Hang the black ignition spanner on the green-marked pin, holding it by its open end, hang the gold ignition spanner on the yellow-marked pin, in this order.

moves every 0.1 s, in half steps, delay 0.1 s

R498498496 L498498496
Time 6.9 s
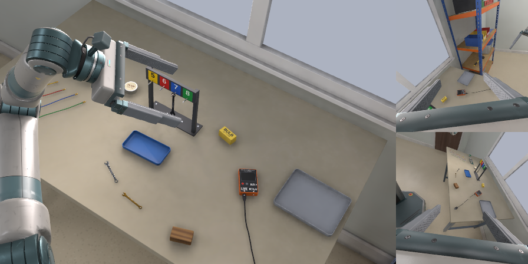C552 R576733325464566566572474565128e569736217 L499691424586550511507508401128e403727444

L500502500500498500500
L501510506499496502500
L505526519497490503500
L507546532498482506500
L513568547496474507500
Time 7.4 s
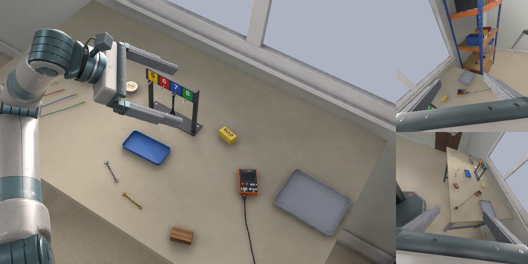C552 R576733325464566566572474565128e569736217 L499693425585551512510507401128e403729444

L517584558496466507460
L518596566496460507460
L518602569496458507460
L514602571495458506460
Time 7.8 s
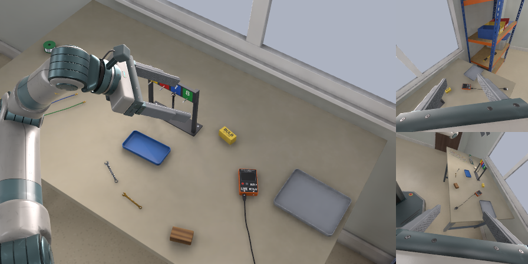C552 R576733325464566566572474565128e569736217 L502707436579555527528506404088e403736443

L510602570496456505468e486536489
L507604570497456503500
L503604569499458502500
L500604570499460502500
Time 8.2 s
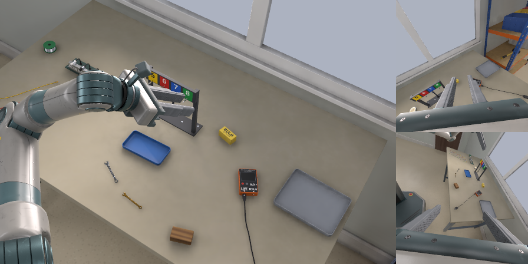C552 R576733325464566566572474565128e569736217 L505723447569558542549504413035e401744441

L493604572500460500500
L487604572500464500500
L481602570500466497500e478550477
L477600569500470497500
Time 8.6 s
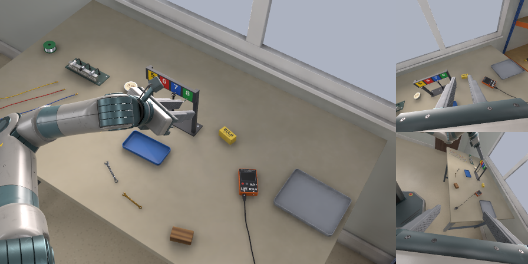C552 R576733325464566566572474565128e569736217 L505743460556559557569504428035e399752438

L471600570501474496500
L466598570501480496500
L463598570500484497500e467566455
L460594571500488497500e467558455
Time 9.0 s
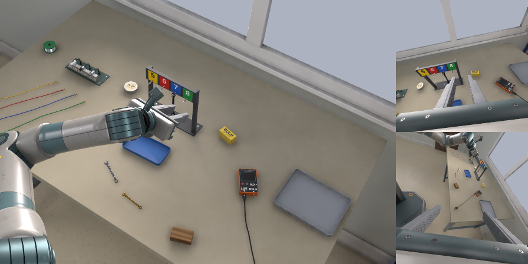C552 R576733325464566566572474565128e569736217 L500763475546559567581502442035e394764432

L460592571498492499500e469550456
L465582567e475542464
L476570561498498499500e485528475
L488552547e493516486
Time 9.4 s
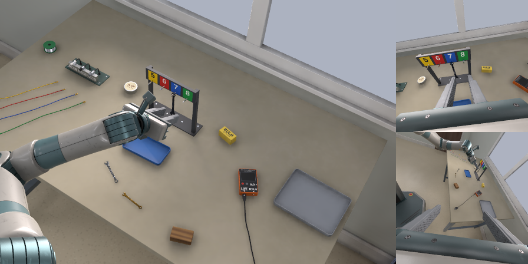C552 R576733325464566566572474565128e569736217 L494780488543559568585501447035e388773424

L496534533
L500516518
hold
hold
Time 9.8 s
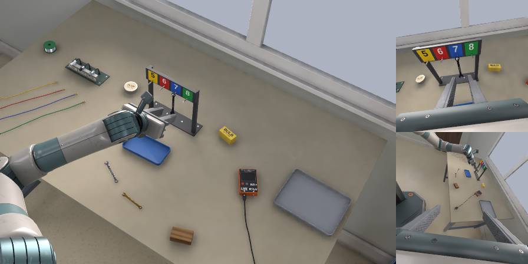C552 R576733325464566566572474565128e569736217 L492788494543559568585500447035e387775422

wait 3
L498496496
L498494496
hold
L498496496
hold
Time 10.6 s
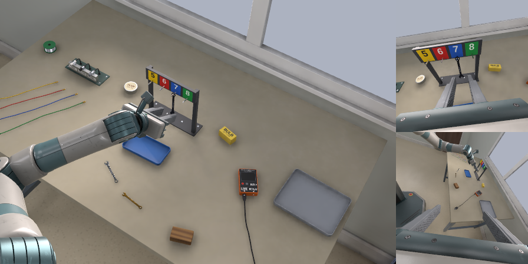C552 R576733325464566566572474565128e569736217 L492788495543559568585500447035e387775422

hold
L500504503
L504512508
L509526520
L513534529
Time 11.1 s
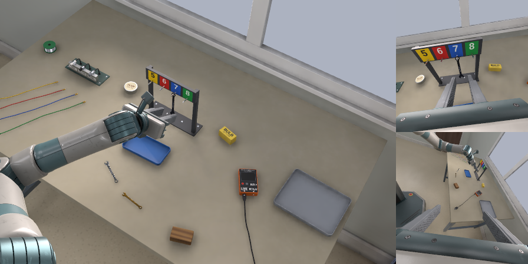C552 R576733325464566566572474565128e569736217 L493789495543559568585500447035e388776422

L513536531
L514530527500502500500
L513522521
L510514516
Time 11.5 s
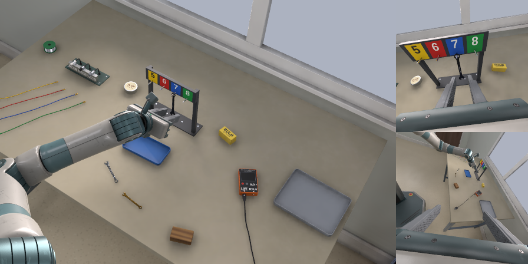C552 R576733325464566566572474565128e569736217 L495796501543559568585500447035e390777423

L505506509
hold
hold
hold
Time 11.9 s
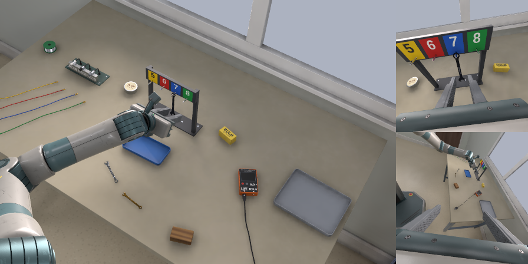C552 R576733325464566566572474565128e569736217 L497798503543559568584500446035e392777423

L500496497501500498465
hold
hold
hold
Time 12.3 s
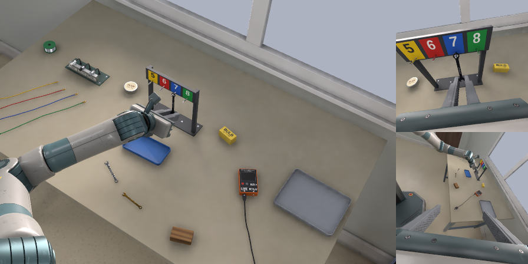C552 R576733325464566566572474565128e569736217 L497798503544559568584500446016e392777423

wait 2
L497496495
L494492492
L490492487
L487492481
L486492476
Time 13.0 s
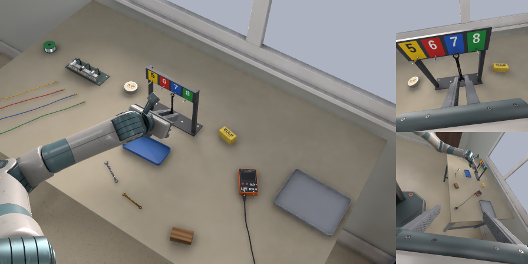C552 R576733325464566566572474565128e569736217 L496797502543559568584500446016e391777423

L486492473
L499492466e496500499
L517494460499500502500
L536494462
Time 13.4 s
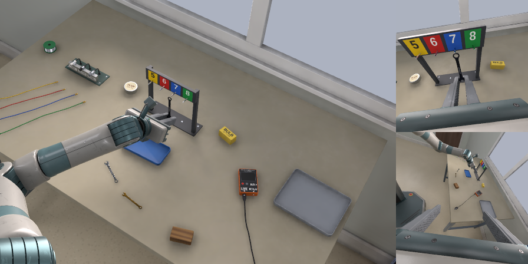C552 R576733325464566566572474565128e569736217 L495797497544559568584500446016e389778421

L545496470
L538500485
L525500497
L510498503
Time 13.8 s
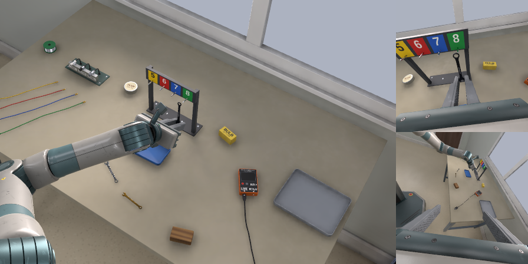C552 R576733325464566566572474565128e569736217 L502797493543560568584500447016e394779423

L503496503500502500500
hold
hold
hold
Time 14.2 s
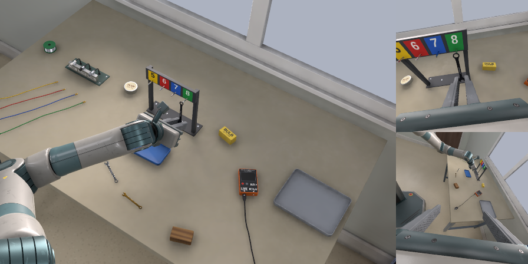C552 R576733325464566566572474565128e569736217 L503797494543560567584500446016e395778424

L502498504
L505500509
L511500515
L512500517
L509502515
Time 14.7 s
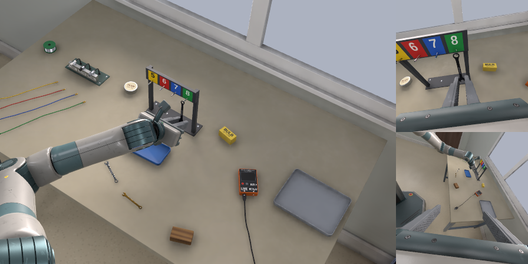C552 R576733325464566566572474565128e569736217 L504797495543560567584500446016e396778425

L505502509
L503502503
hold
hold
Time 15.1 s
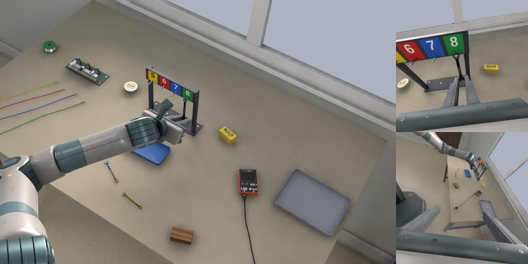C552 R576733325464566566572474565128e569736217 L506798498543560568584500446016e398777425

hold
L498498499500500500515
hold
hold
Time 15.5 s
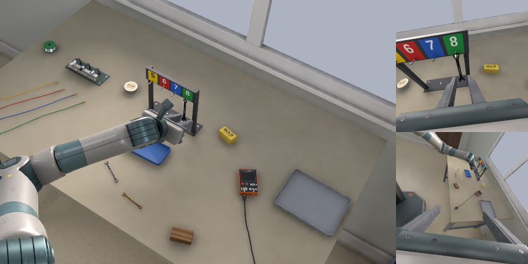C552 R576733325464566566572474565128e569736217 L506798498543560567584500446031e398777425

hold
L495494493
L491492485
L484484472500500503500
L479476457501502506500
L481462448499508514500
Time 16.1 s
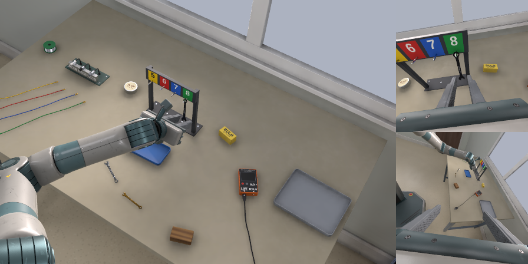C552 R576733325464566566572474565128e569736217 L505798496543560567584501446031e397778425

L489454447495514525500e495434537
L499450450496518533500e511408556
L506450455497520539500
L504456457497522542493
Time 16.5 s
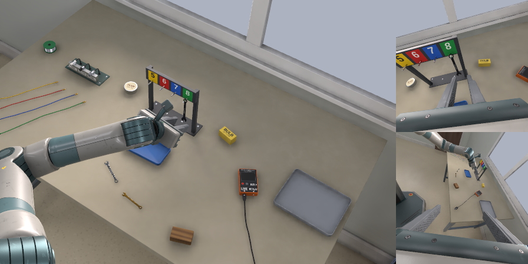C552 R576733325464566566572474565128e569736217 L502790487540566564579510440031e395769429

L503458458497522542500
L502462460498522540500
L500468459498522540500
L497474459497522539500
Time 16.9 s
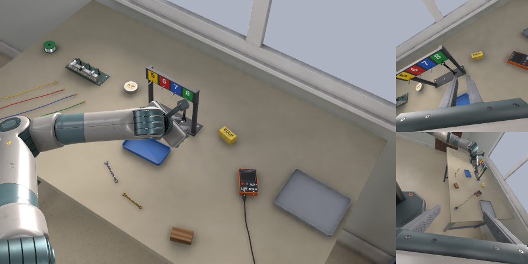C552 R576733325464566566572474565128e569736217 L503784481532574559568526431024e400751439

L495476459497524539500
L490480461497524539500
L486484460497524539500e543298514
L480488461497522539500e552314503
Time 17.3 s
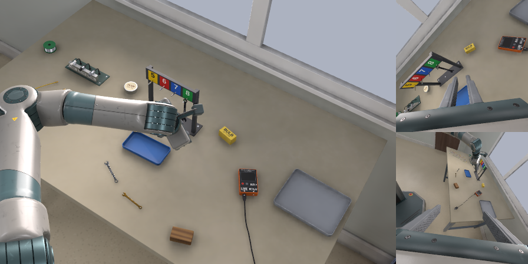C552 R576733325464566566572474565128e569736217 L504780474521581555550539423024e406728445

L480492458495524537500e553358495
L480496458492524538500e552400493
L477500458492526538500e552418491
R498498499 L475504458492526538500e552432491
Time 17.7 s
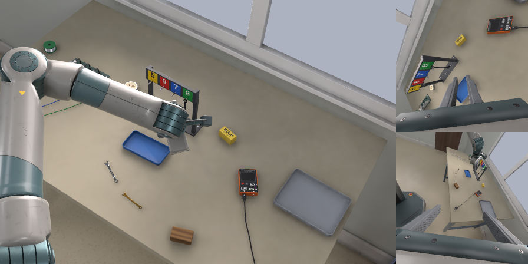C552 R576733325464566566572474565128e569736217 L501779467508585552527548417024e414700445

L473504457492526538500e552442491
L470508457492524538500
L467512458492524538500
L465516458491524536500
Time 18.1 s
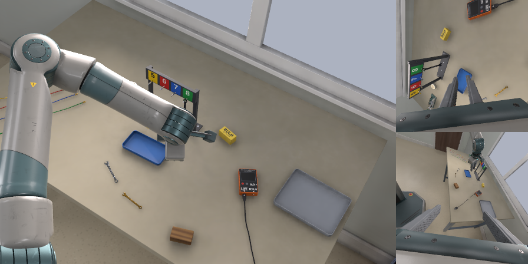C552 R576733325464566566572474565128e569736217 L496780459494588547499547412024e422690443

L462518458491524536500
L459520459490524538500
L456522459490522538500
L453526459490522538500
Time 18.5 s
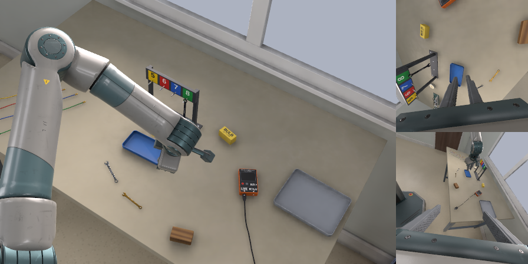C552 R576733325464566566572474565128e569736217 L491783453482588545479541411024e430684442

L452530458490522538500
L449532458490522538500
L449536458490520538500
L448540460491520539500
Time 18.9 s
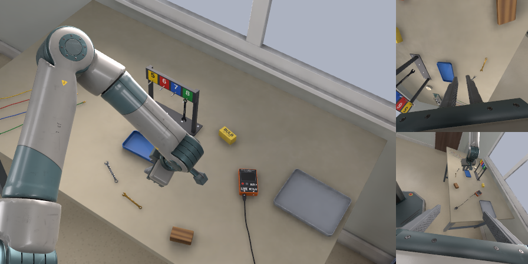C552 R576733325464566566572474565128e569736217 L481789445466584543456526414024e440681440

L446544461491520539500
L447550464492518538500
L451552468493514533500
L462548477495510525500
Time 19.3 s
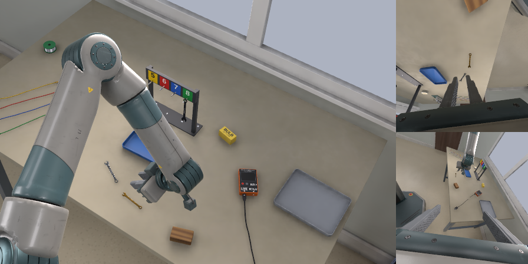C552 R576733325464566566572474565128e569736217 L472797439452576544441509420024e454684438

L476538485496506515500
L488524493498504506500
L495512496
hold
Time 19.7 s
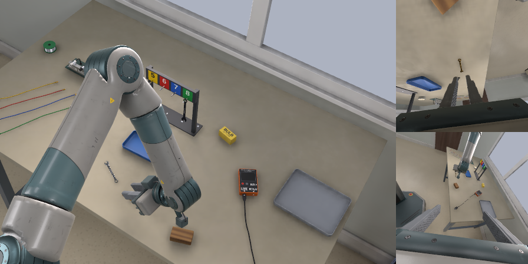C552 R576733325464566566572474565128e569736217 L467805436446571545437500423024e464689437

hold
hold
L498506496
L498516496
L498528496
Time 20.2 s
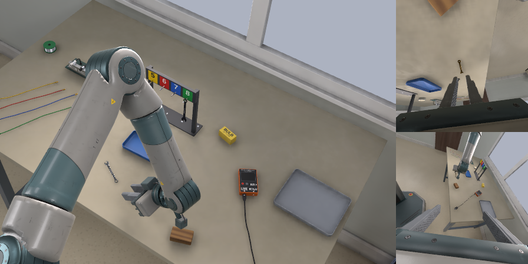C552 R576733325464566566572474565128e569736217 L467806436446571545436500423024e464690437

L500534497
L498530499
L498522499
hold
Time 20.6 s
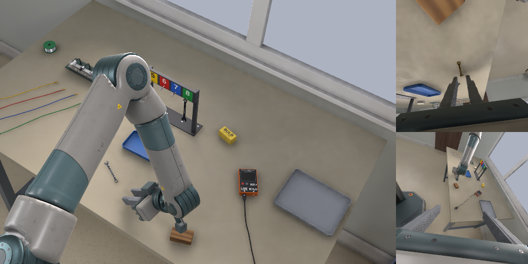C552 R576733325464566566572474565128e569736217 L467811435445571545436500423024e468694437

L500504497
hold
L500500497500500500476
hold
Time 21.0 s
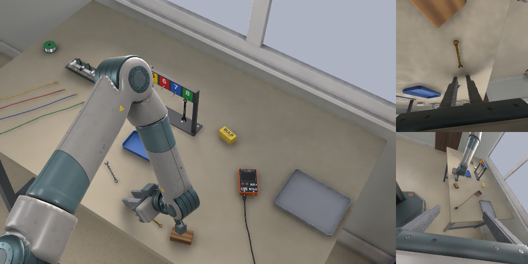C552 R576733325464566566571474565128e569736217 L467813436446571545436500423024e469695437

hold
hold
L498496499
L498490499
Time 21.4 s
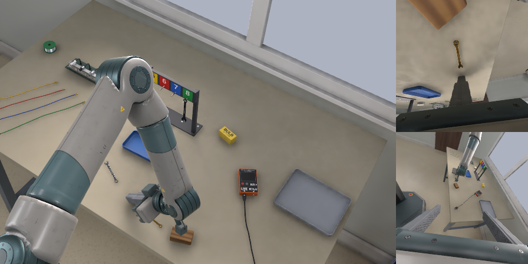C552 R576733325464566566572474565128e569736217 L467813435445570545436500423000e469695437

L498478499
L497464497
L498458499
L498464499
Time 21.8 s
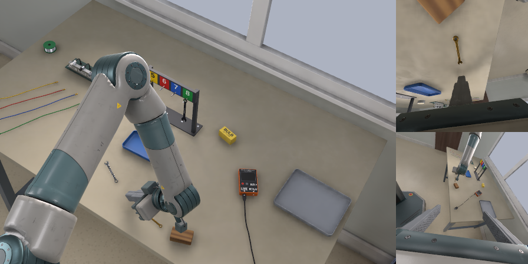C552 R576733325464566566572474565128e569736217 L467809435446571545436500423000e467693437

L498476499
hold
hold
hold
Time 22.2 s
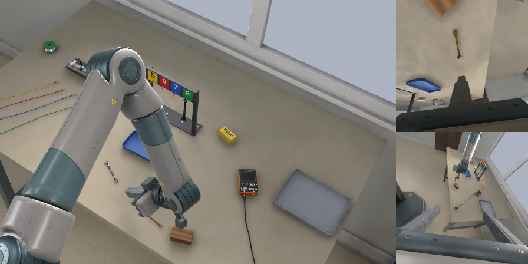C552 R576733325464566566572474565128e569736217 L467806435446571545436500423000e465689437

L504498493500500500524
L510498488
L523498475
L535498467500502500500
L545498457
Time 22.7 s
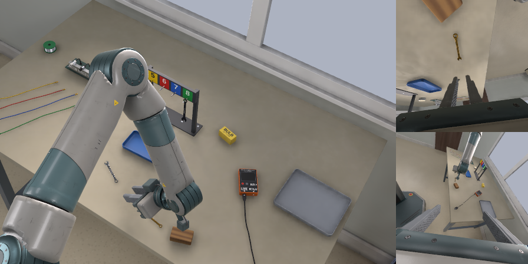C552 R576733325464566566572474565128e569736217 L469806434445571545436500423024e467689436

L546498453e560508474
L546498453
L543498457
L534498465500502500500
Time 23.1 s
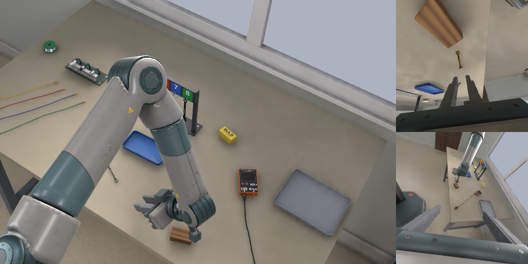C552 R576733325464566566572474565128e569736217 L477806426446571546435500424024e477690432

L522498477
L511498486
hold
hold
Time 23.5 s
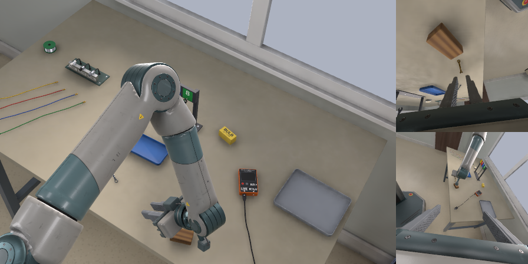C552 R576733325464566566572474565128e569736217 L482806422446570546435500424024e484690428

hold
hold
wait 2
L497498500
hold
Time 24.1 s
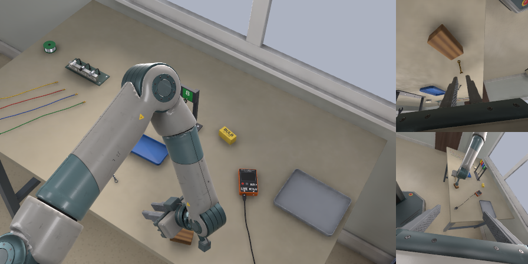C552 R576733325464566566572474565128e569736217 L482806421446571546435500424024e484690428

hold
hold
L498508499
L498516499
L500528497
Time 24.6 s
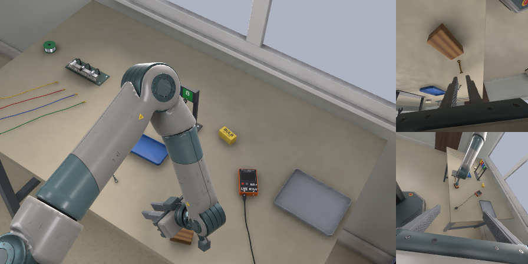C552 R576733325464566566572474565128e569736217 L482806422446571546435500424024e484691429

L500534497e538510479
L500532497e547498468
L498522499e548490464
L500510497e529492477
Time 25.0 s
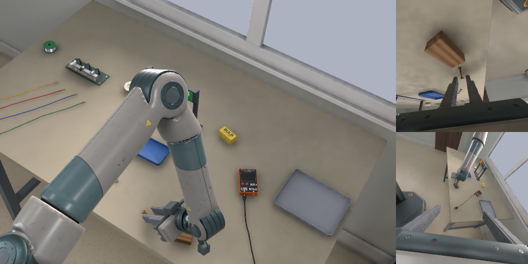C552 R576733325464566566572474565128e569736217 L482812422446570546435500424024e489693426

L498502499500500497500e512496489
L498502499
hold
hold
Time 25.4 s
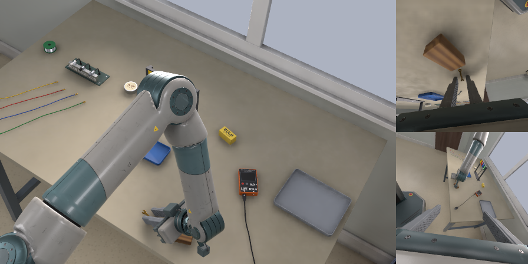C552 R576733325464566566572474565128e569736217 L482813421446571546435500424024e492691423

L498502499500500500476
hold
hold
hold
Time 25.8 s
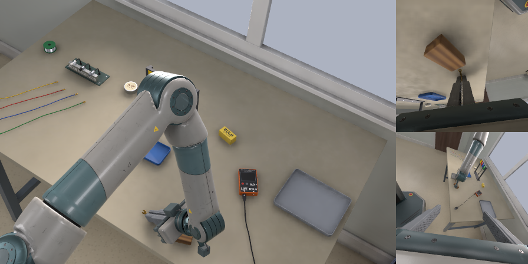C552 R576733325464566566572474565128e569736217 L483813421446571546435500424003e492691423

hold
L497496500e495504506
L497488500e482502516
L497472500e468498523
L498460499e466488519
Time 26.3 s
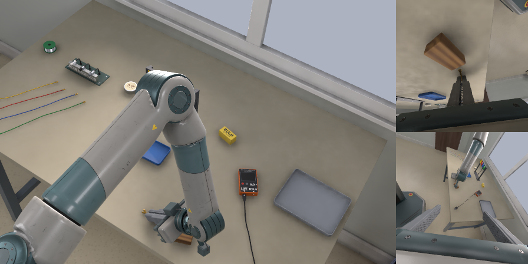C552 R576733325464566566572474565128e569736217 L482812422446571546435500424003e491691424

L497460497e473490514
L500470497e480494512
L498482499e488502508
hold
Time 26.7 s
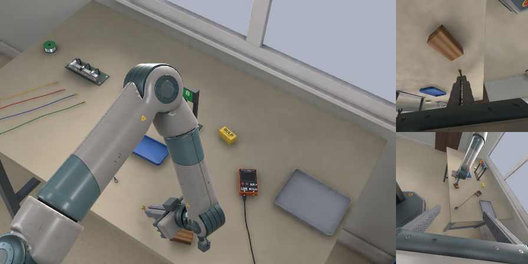C552 R576733325464566566572474565128e569736217 L482806421447571546435500424003e485689427

L498496499
hold
hold
L497490500500498497500
L497480503502496494500
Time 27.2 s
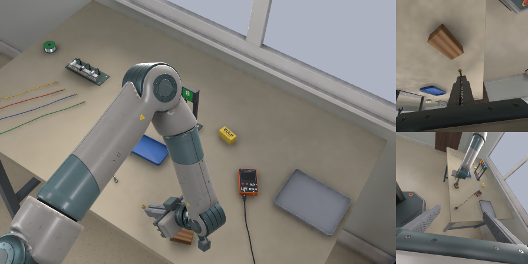C552 R576733325464566566572474565128e569736217 L482806422446571546435500424003e484689428

L497470510503490487500
L494464516505486481500
L493460525507480475500
L492460529510476472500
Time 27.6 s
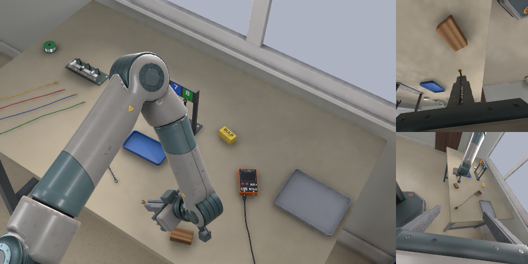C552 R576733325464566566572474565128e569736217 L482801424450575544440507420003e477685430

L493464533511474468500
L494466536512474466500
L491468536512472466500
L491470539514472467500
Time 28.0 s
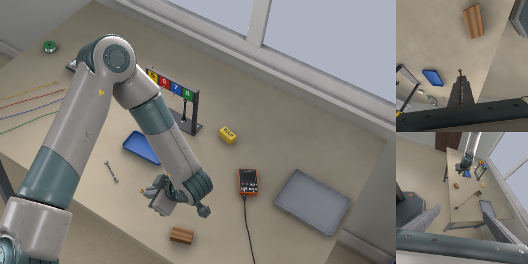C552 R576733325464566566572474565128e569736217 L481795430459581541456523413003e460681435

L490472541514472467500
L491474542514474467500
L489474545515474466500
L488476547517472467500
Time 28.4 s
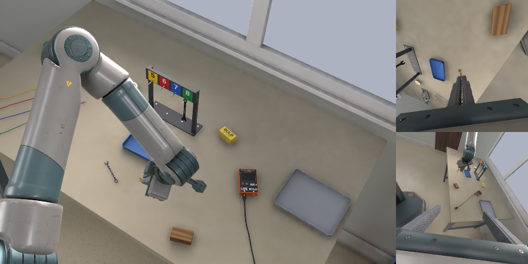C552 R576733325464566566572474565128e569736217 L480790438469586541478536409003e441681440

L487478551517472467500
L487482554514472467500
L486484558514474467500e413524501
L486488561512476466500e427500492
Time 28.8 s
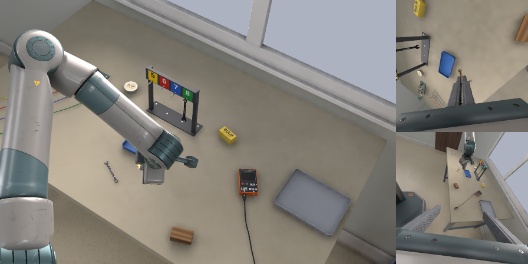C552 R576733325464566566572474565128e569736217 L478787447480588544503545411003e422687442

L485490565511476465500e438468481
L484492570509476464500e439464476
L483494574505476463500e441468475
L485496575502476463500e442474476
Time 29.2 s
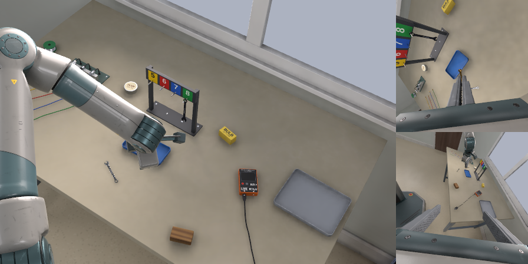C552 R576733325464566566572474565128e569736217 L475786459492588547526547416003e409684440

L488498575500476462500e445478478
L488498575499476460500
L490496575499476460500
L492494573498476462500
